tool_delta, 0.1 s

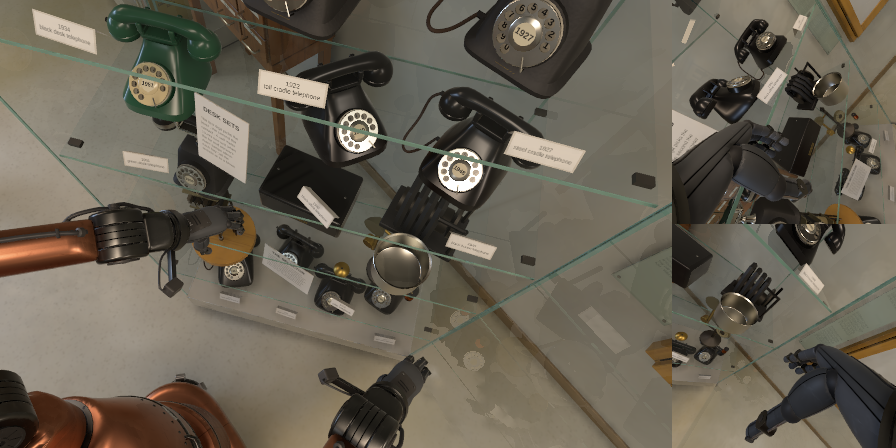R 153 814 58, 0 100 0, 78 0 62, 81, tips 13 -10 103, 18 89 104, 3 90 105, -11 90 102. L -154 778 295, 8 100 6, -79 10 -60, 54, tips 13 -8 105, 18 -74 106, 3 -76 105, -10 -75 102. Camera 1064, 6 92 39, 100 -7 0

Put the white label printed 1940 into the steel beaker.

R500500500 L523462480507500500501t500504500i500500500m500502500r500500500
